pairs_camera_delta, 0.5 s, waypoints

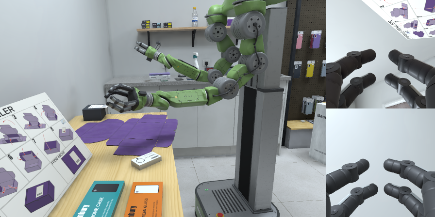R -168 -414 1466, -82 -47 33, 33 8 94, 17, tips 18 -21 145, 18 12 143, -18 12 143, -18 -12 143. L -196 -42 826, -76 -3 -65, 31 86 -40, 15, tips 18 17 147, 18 -14 147, -18 -14 147, -18 14 147. Base. Camera 404, -4 -96 -26

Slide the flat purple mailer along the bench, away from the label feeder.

R: position x=-26 y=+44 z=-149 rotation rx=+51.2 ry=-11.3 rz=-8.4 grip=+14 thumb thumb_x=+0 thumb_y=-3 thumb_z=+3 index index_x=+0 index_y=+12 index_z=+4 middle middle_x=+0 middle_y=+12 middle_z=+4 ring ring_x=+0 ring_y=-12 ring_z=+4 | L: position x=-81 y=+21 z=+94 rotation rx=-15.0 ry=+27.2 rz=-11.8 grip=-15 thumb thumb_x=+0 thumb_y=-19 thumb_z=-7 index index_x=+0 index_y=+23 index_z=-11 middle middle_x=+0 middle_y=+24 middle_z=-11 ring ring_x=+0 ring_y=-24 ring_z=-11 | base forward=+0 left=+0 turn_left=+0.0
